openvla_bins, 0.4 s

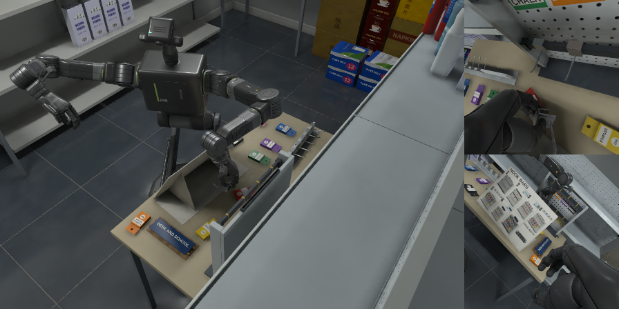R -632 -125 1428, 7 72 69, 91 23 -34, 30, tips 15 37 124, 21 83 125, 0 83 126, -9 33 67, -19 34 61. L -40 116 1409, -37 70 61, -89 -8 -46, 10, tips 19 -60 116, 22 -86 125, 3 -84 127, -9 -33 67, -20 -34 60. Base. Camera 1279, 0 -70 -71

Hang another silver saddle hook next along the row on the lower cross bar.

128 128 128 128 128 128 81 128 128 128 128 128 128 128 128 128 128 128 128 128 128 128 123 137 114 126 176 149 0 128 128 128 128 128 128 128 128 128 128 128 128 128 128 128 128 128 128
